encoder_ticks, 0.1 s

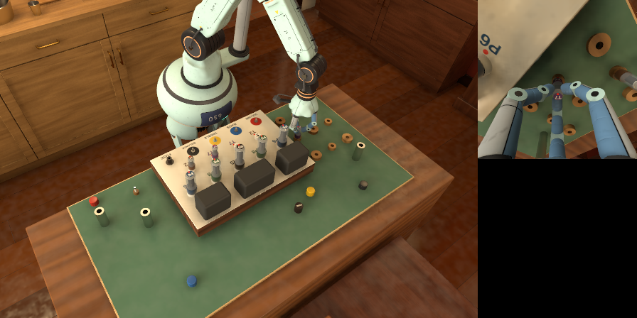R joints -18 17 118 -4 38 -83, 384 132 68, 0 0 -100, -25 97 0, 12, tips 0 -13 145, 13 7 145, -12 7 145. Torso joints 269. Base. Camera 1014 -583 999, -52 38 -77, 57 82 3
1839,2236,3386,2002,2481,1100,12,0,-13,145,13,7,145,-12,7,145,269,0,0,2048

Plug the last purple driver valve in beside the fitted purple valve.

1839,2212,3381,2004,2510,1116,34,0,17,122,-24,-15,109,25,-15,109,269,0,0,2048
